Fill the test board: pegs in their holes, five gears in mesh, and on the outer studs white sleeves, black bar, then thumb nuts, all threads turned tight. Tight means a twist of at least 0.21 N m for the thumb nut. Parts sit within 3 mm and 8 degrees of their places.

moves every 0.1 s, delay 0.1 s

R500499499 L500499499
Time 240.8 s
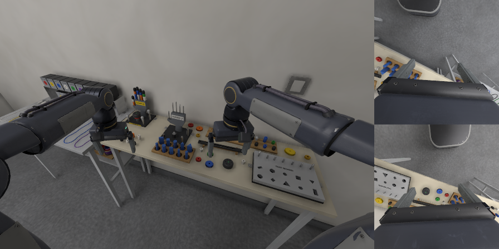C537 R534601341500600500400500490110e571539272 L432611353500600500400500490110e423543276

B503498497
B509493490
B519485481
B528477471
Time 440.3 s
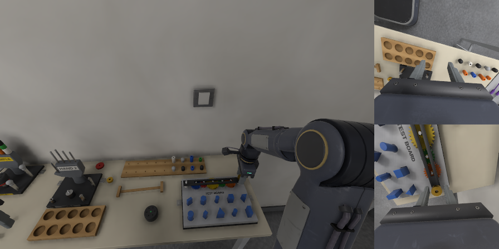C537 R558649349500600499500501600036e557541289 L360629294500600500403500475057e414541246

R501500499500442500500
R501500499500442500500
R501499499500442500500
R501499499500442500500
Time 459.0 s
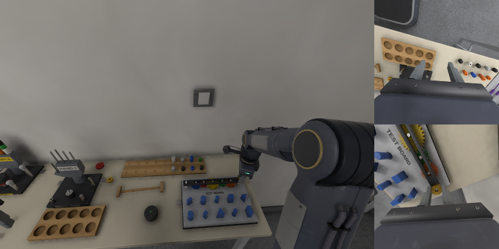C537 R559650349500600500530500595025e555541289 L360629294500600500403500475057e414541246

hold
R500499500500502500512
hold
L500500499
hold
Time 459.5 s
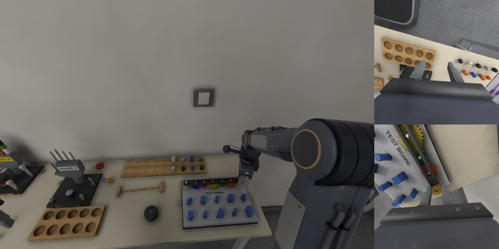C537 R559650349500600500531500595025e555541289 L360629294500600500403500475057e414541246

hold
hold
R502499498 L503499499500499500500
R505491497501497500500 L510500502500493500500
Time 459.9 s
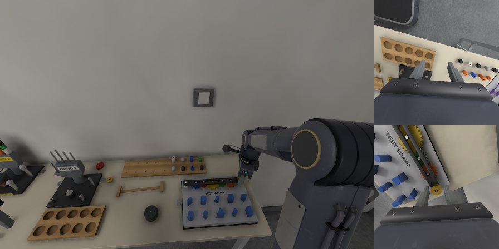C537 R559649349500600500532500595037e555541289 L360629294500600500403500475057e415541246

R510482494501492500500 L520501506500485500494
R523477487500482500500 L534501516500474500500
R535478481500473500500 L544502526500466500490
R545483476500466500500 L547502535500463500500
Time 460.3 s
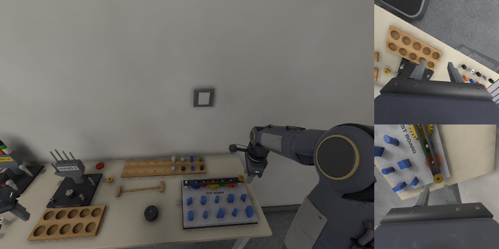C537 R568641345500600501507499600037e563539279 L373630301500600500418500443052e417540244

R550487473499461500500 L545502541500463500489
R552488471499459500500 L542502547500465500500
R552488472500459500500 L539502550501468500500
R553488471500458500500 L536502553501469500500
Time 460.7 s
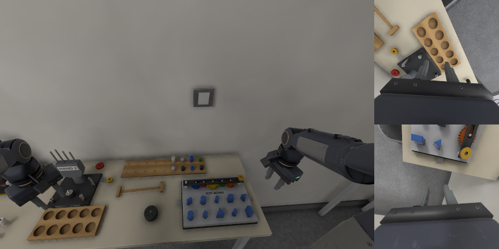C537 R586636335499600500458500591037e572539270 L388631318499600499451499413041e414541248

R553489471500458500500 L533502555501471499496
R552489472500458500500 L530503556501474499500
R548490474500461499500 L526504554500477500500
R542491477500466499500 L521511547500481500500
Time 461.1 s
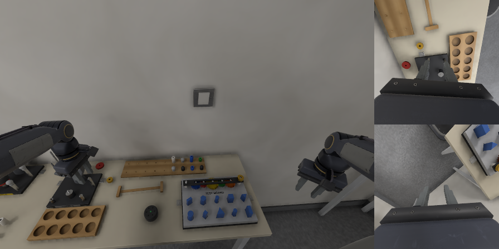C537 R609632323499600501414499551037e576539261 L402632341500600499489499401037e407547265

R535492480500471499500 L516521537501485500500e496519538
R524494486500479500500 L508529520501491500500
R515496490499487500500 L502532507
R508498495499494499500 L500533501
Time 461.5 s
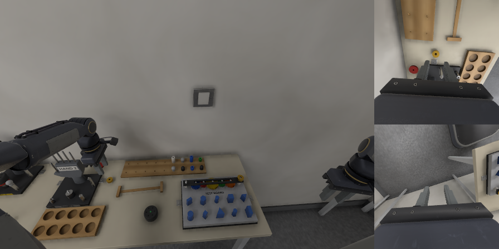C537 R622629316499600500401499515037e576539260 L408642355500600499507499400037e405555281

R503499498500498499500 L499532499
L500528499
L500521499
L499511499
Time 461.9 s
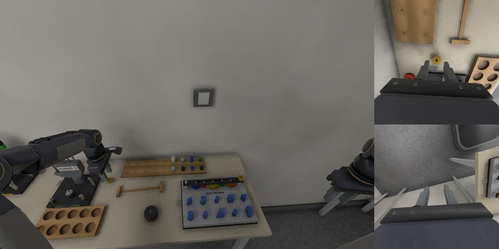C537 R624629315500600500401500512037e576539261 L408656355500600499507499400037e404559287

hold
L500500499
hold
L500500499
L500506499
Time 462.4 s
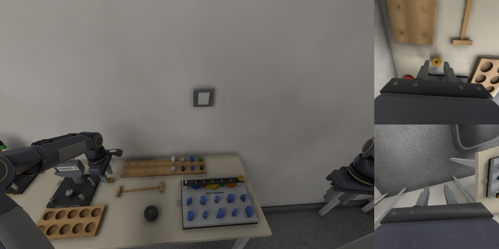C537 R623629315500600500401500512037e576539261 L408657355500600500507500400037e404560287

L500512499
L500514499
L500512499501500500464
hold
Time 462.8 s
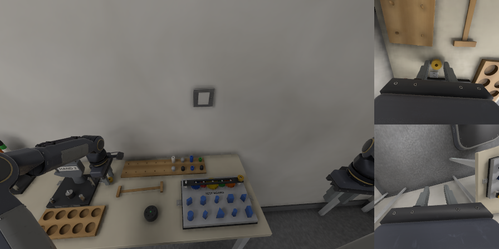C537 R623629315500600500401500512037e576539261 L408663355500600500507500400037e403561289

L499502499
hold
L500498499
L500488499
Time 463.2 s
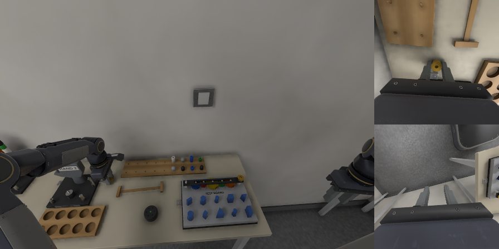C537 R623629315500600500401500512037e576539261 L408663355500600500507500400025e403562289

L500475499e500493490
L501463499
L505458499500499500500
L521463497500498500500
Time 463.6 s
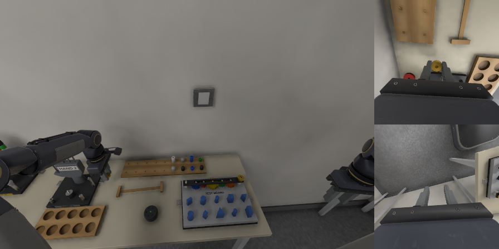C537 R624629315500600500401500512037e576539261 L409650355500600501508501400025e404557284

L538471495500497500500
L551484493500496500500
L559493493500495500500
L563498492500495499500e516496508
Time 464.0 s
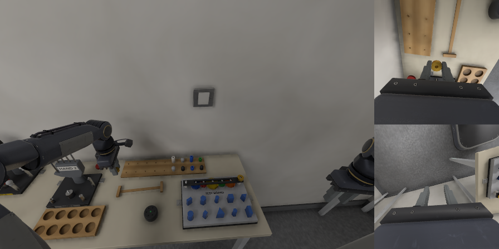C537 R623629315500600500401500512037e576539261 L425642353500600501512501401025e410552282

L562499492500495499500e516498511
L562500492500495500500e519498513
L563499492500495500500
L564499492500495499500
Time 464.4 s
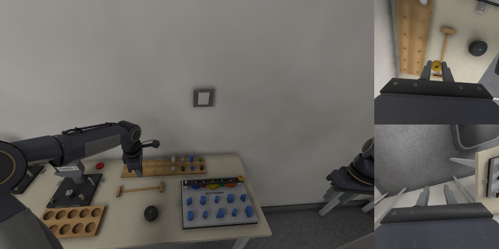C537 R623629315500600500401500512037e576539261 L456642350499600500521501402025e420551288

L562499492500495499500
L562500492500494500500
L561500492500494500500e531505518
L555502493500495499500
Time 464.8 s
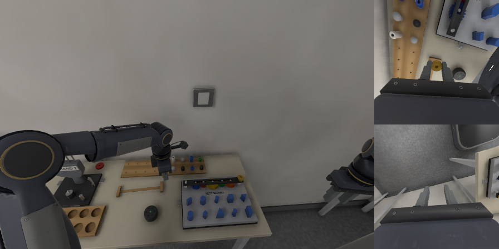C537 R623629315500600500401500512037e576539261 L482642347499600500529500404025e433552295

L547504494500496499500
L534507495
L519509496
L507507498500499499500
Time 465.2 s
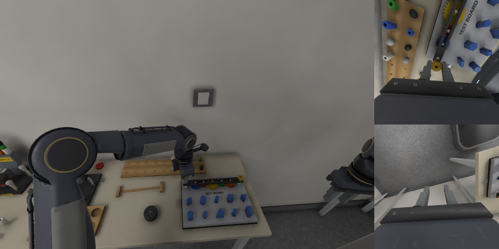C537 R623629315500600500401500512037e576539261 L497644345500600500532500405025e441553299

L501502499
hold
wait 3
L498499499
hold
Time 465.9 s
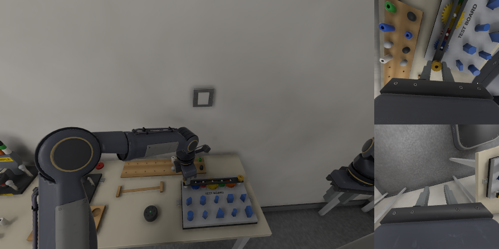C537 R623629315500600500401500512037e576539261 L498646345500600500533500406025e443554300

hold
hold
L500500499
L500502499
L500504500
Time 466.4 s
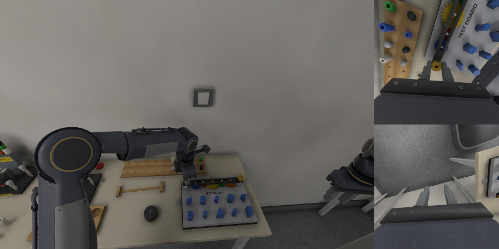C537 R623629315500600500401500512037e576539261 L498646345500600500533500406025e443554300

L500504499
L499504499
L499503499501500500500
L499503499
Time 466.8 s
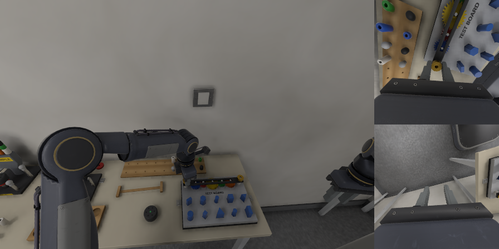C537 R623629315500600500401500512037e576539261 L498648345500600500533500406025e443555301

hold
hold
L499500498499524500500
L499500498499548501500e489510510
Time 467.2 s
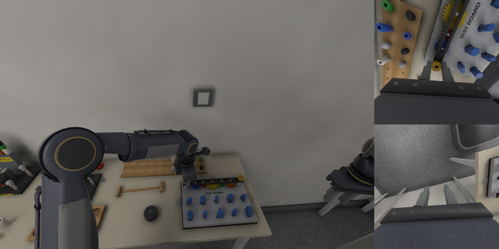C537 R623629315500600500401500512037e576539261 L498648345500600500520500402025e443555302

L499500498500557501500
L499500498499559500500
R499499499 L499500498499558500500e488512511
L499500498500556500500
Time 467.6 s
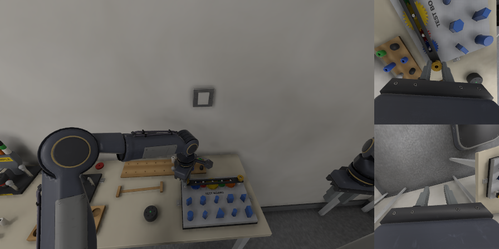C537 R623629315500600500401500512037e576539261 L498649345500600500440500420025e437560306

L499500498500543500500
L499500498500528501500
L499500498500521500500e496507505
L499500498500519500500
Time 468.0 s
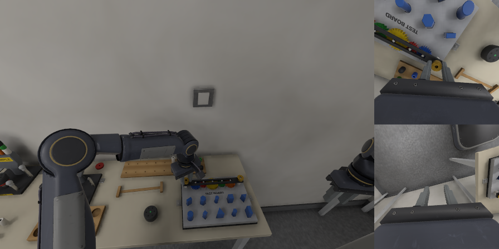C537 R623629315500600500401500512037e576539261 L498649345500600500409500459025e434563308

L499500498500519500500
L499500498500522500500
L499500498500535500500
L499500498500549500500e491513509
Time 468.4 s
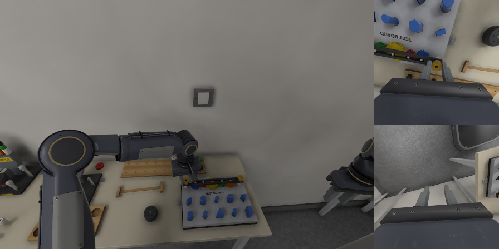C537 R623629315500600500401500512037e576539261 L498649345500600500400500495025e433565309

L499500499500557500500
L499500499500557500500
L499500499500558500500e492516509
L499500499500556500500
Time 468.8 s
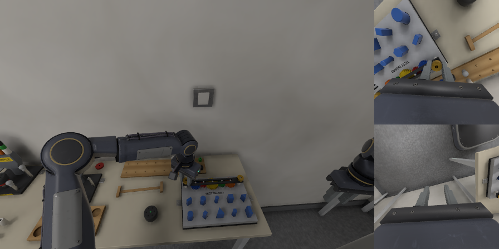C537 R623629315500600500401500512037e576539261 L498649345500600500422500562025e430569312

L499500499500543500500
L499500499500529500500
L499500499500522500500
L499500499500519500500e497507504
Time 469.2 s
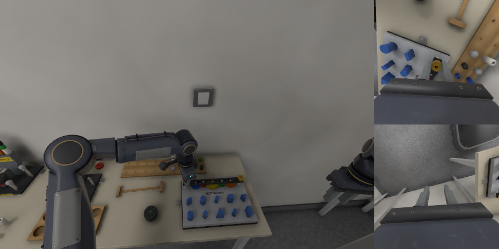C537 R623629315500600500401500512037e576539261 L498649345500600500469500595025e427574314

L499500499500519500500
L499500499500522500500
L499500499500535500500e496511505
L499500499500549500500
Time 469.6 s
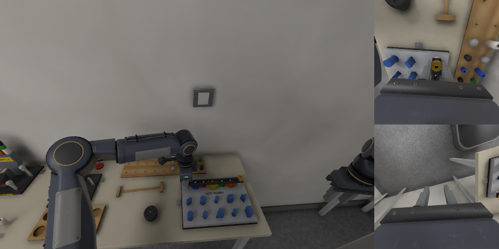C537 R623629315500600500401500512037e576539261 L498649345500600500500500600025e426576316

L499500499500557500500
L499500499500558500500e496516507
L500500499500557500500
L500500499500555500500
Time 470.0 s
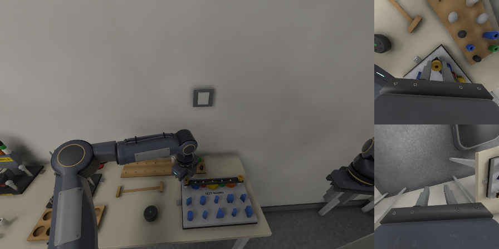C537 R623629315500600500401500512037e576539261 L498649345500600500581500559025e424583319

L499500499500542499500e498512505
L499500499500528499500
L499500498500521500500
L499500498500520500500
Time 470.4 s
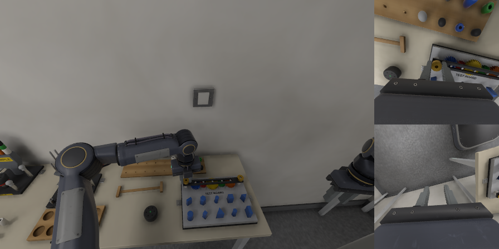C537 R623629315500600500401500512037e576539261 L498649345500600500599500515025e424587320

L499500498500520500500
L499500498500518500500
L499500498500511500500
hold
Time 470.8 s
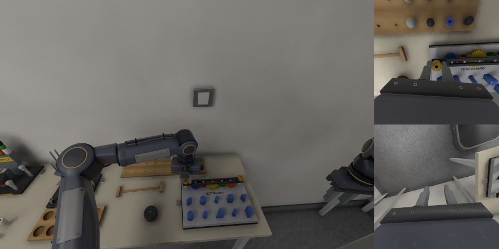C537 R623629315500600500401500512037e576539261 L498649345500600500600500491025e424587321

hold
L499500498500500499512
L499500497500496499500e498504501
L499500497500476500500e500498499
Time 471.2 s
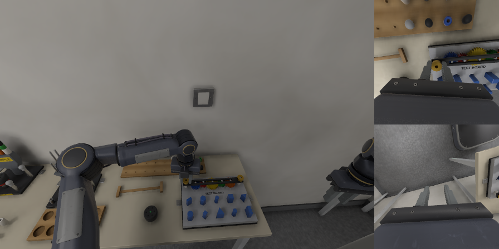C537 R623629315500600500401500512037e576539261 L498649345500600500599500490025e424588321

L499500497500455500500
L499500497500444500500e502487495
L499499499500442500500
L499499499500443500500e503488495
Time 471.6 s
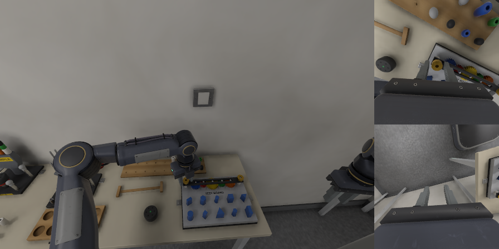C537 R623629315500600500401500512037e576539261 L498649345500600500586500551037e424585320

L500499500501442500500
L499500499500443500500
L499499499500442500500e504487494
L499499499500442500500
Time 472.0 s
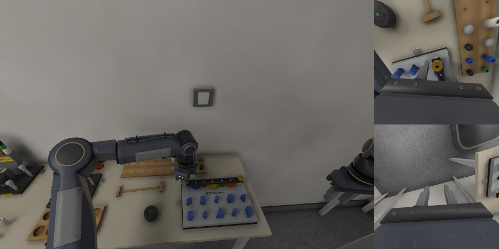C537 R623629315500600500401500512037e576539261 L498649345500600500508500600037e426577316

L500499499500442500500
L500499500500443500500e506487493
L499499500501442500500
L499499499501443500500e506487493
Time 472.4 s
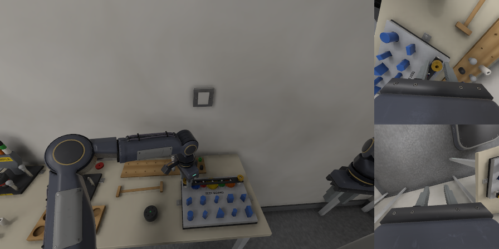C537 R623629315500600500401500512037e576539261 L498649345499600500431499572037e429571313

L499499498500442499500
L499499499500442499500
L499499499500443500500e509489493
L500499499500443500500
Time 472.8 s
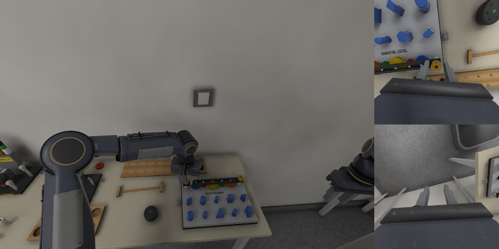C537 R623629315500600500401500512037e576539261 L498649345500600500400500505037e432567310

L499500499500444500500
L499499499500442500500e510488492
L499499499500442500500
L499499500500442500500
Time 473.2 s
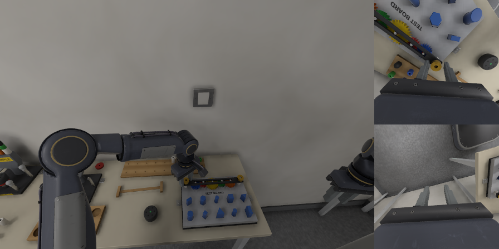C537 R623629315500600500401500512037e576539261 L498649345500600499438499421037e437560306

L500499499501444500500e510491492
L500499499501443500500
L499499499500443500500
L499499499500453500500
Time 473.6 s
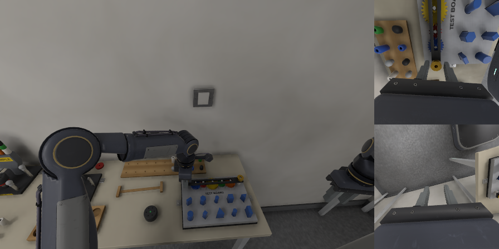C537 R623629315500600500401500512037e576539261 L498649345500600500507500400037e440557303

L499500499500464500500e514491490
L499500499500468500500e521487485
L500499499501475500463e524487483
L500499499501486500500
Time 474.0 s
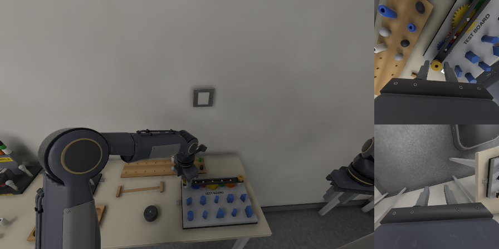C537 R623629315500600500401500512037e576539261 L498649345500600499558499418037e447553299

L499499499
hold
hold
hold
L499499499500511500500e504499498
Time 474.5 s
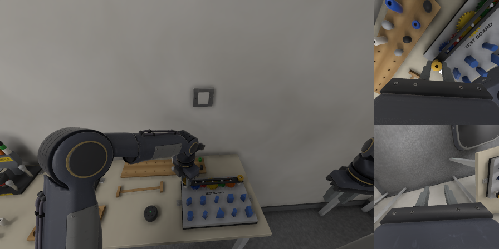C537 R623629315500600500401500512037e576539261 L498649345500600500564500423026e451551296

L499499499500533500500
L499499498500550500500
L499499498500557500500
L499499498500557500500
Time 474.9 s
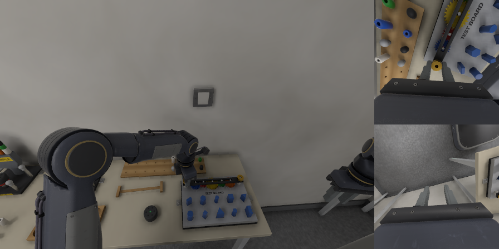C537 R623629315500600500401500512037e576539261 L498649345500600500516500401026e448552297

L499499498499557500500
L499499498499558500500
L499499498500557500500
L499499498500557500500
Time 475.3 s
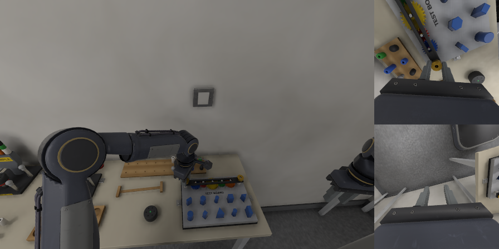C537 R623629315500600500401500512037e576539260 L498649345500600500437500422026e444555301

L499499498499558500500e486511512
L499499498499557500500
L499499498500557500500
L499499498500558500500
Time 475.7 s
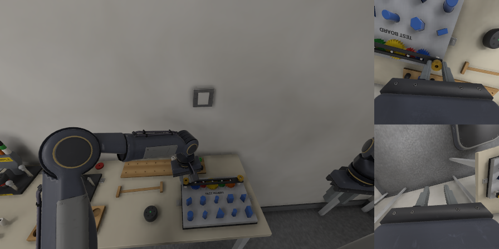C537 R623629315500600500401500512037e576539261 L498649345500600500400500496026e438559305

L499499498500557500500e488514510
L499499498500557500500
L499499498500557500500
L499499498500557501500
